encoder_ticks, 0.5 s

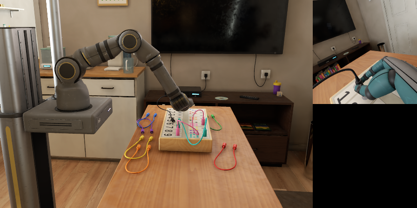R joints -5 58 0 90 91 65 -71, 495 248 91, -46 78 -43, 86 50 -1, 2, tips 14 29 104, 13 49 106, 6 38 52. Torso joints 577. Base. Camera 508 -1112 465, -9 96 -26, 100 10 0
1986,2712,2052,3067,3087,2783,1237,2,14,29,104,13,49,106,6,38,52,577,0,0,2048

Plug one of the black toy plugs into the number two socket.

1988,2727,2053,3058,3089,2782,1230,0,14,43,99,16,33,100,6,38,52,577,0,0,2048
